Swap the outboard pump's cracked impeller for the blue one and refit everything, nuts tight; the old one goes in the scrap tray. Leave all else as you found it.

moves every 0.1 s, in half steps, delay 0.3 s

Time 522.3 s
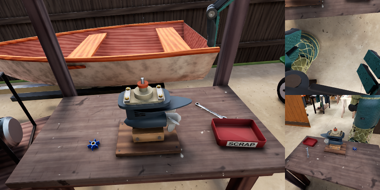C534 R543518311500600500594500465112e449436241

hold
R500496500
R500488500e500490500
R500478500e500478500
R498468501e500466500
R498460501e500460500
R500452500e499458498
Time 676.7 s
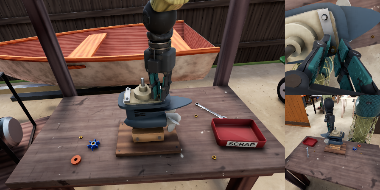C534 R510570358500600500587500451019e543425282

R500504500500500500491
R500504500500500500491
R500504500500500500485
R500502500
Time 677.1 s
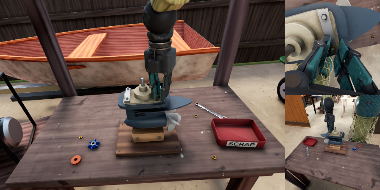C534 R510570358500600501587501451018e543425281

hold
hold
R500502500500496500500
R500502500500478500500
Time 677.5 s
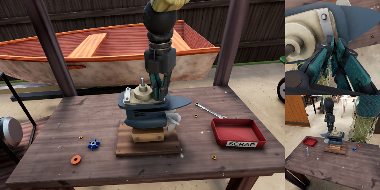C534 R510570357500600501587500451008e543425281

R500500500500454500500
R500500500500426500500e540532485
R500500500500406500500
R500500500500398500500e549544482
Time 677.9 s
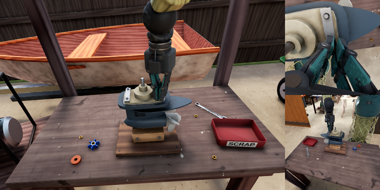C534 R510570357500600500592500462007e544426281

R500500500500398500500
R500500500500398500500e541542484
R500500500500396500500
R500500500500398500500e533538486
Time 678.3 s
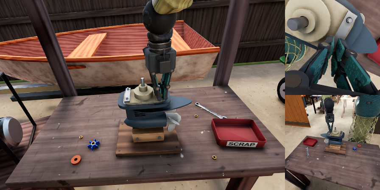C534 R510570357500600500595500530007e553433278

R500500500500398500500
R500500500500398500500e525534488
R500500500500398500500
R500500500500398500500e522532490
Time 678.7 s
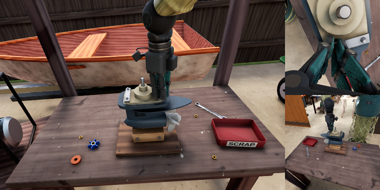C534 R510570357500600500547500588007e561441275

R500500500500396500500
R500500500500398500500e518528492
R500500500500398500500
R500500500500398500500e515524494
